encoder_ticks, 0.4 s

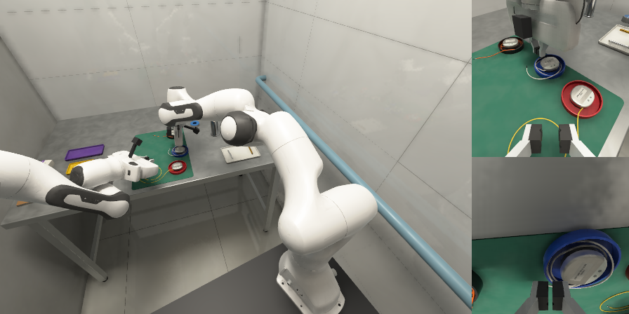R joints -2 65 27 55 -15 65 -61, 816 -158 39, -6 18 -98, -98 20 9, 4. L joints -6 51 27 109 -51 -32 -176, 674 0 98, 50 -74 -46, -83 -56 0, 16. Camera -89 -38 719, 66 -33 -67, -45 -89 0
2030,2791,2355,2669,1877,2787,1356,4,1984,2631,2360,3284,1468,1685,45,16

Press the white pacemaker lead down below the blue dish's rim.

2118,2871,2349,2488,1787,2895,1037,14,1983,2632,2361,3283,1467,1685,46,16
